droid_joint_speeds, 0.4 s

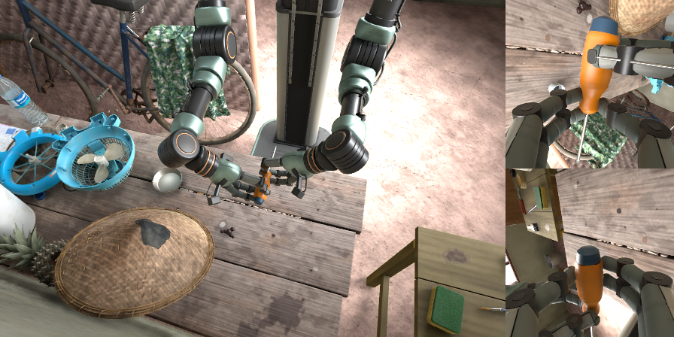R joints 28 -9 63 37 -93 94, 538 7 838, -10 70 -70, -1 -71 -71, 23, tips 0 -21 145, 12 19 146, -12 19 146. L joints 12 -9 85 37 -96 103, 482 15 840, -2 -71 -71, 13 -70 70, 10, tips 0 15 144, 12 -14 146, -12 -10 145. Torso joints 746. Camera 856 131 1497, -49 -21 -85, -28 96 -7

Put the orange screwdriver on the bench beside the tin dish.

[0.00, 0.00, 0.00, 0.00, 0.00, 0.00, 0.94, 0.000, 0.006, -0.002, 0.000, -0.008, -0.005, 0.000, -0.006, -0.005, 0.00, 0.00, 0.00, 0.00, 0.00, 0.00, 0.87, 0.000, 0.083, 0.041, 0.000, -0.077, 0.036, 0.000, -0.055, 0.021, 0.000]
